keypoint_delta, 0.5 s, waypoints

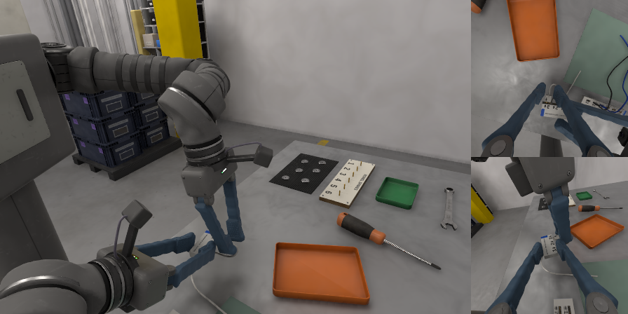R -93 364 394, 50 42 76, 84 0 -55, 29. L -36 370 413, 15 99 -8, -43 -1 -90, 18. Camera 458, -3 44 90, 100 8 0

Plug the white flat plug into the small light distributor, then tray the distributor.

R499500501510500493494500503 L499499498509501518494500486
